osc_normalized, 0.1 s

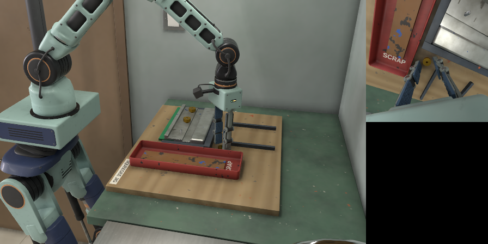R 550 78 56, 0 1 -100, -66 75 1, 38. Base. Camera 715 -981 644, -24 86 -44, 96 26 0

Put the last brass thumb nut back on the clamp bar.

[0.000, 0.004, -0.022, 0.000, 0.000, 0.000, 0.45, 0.000, 0.000, 0.000]
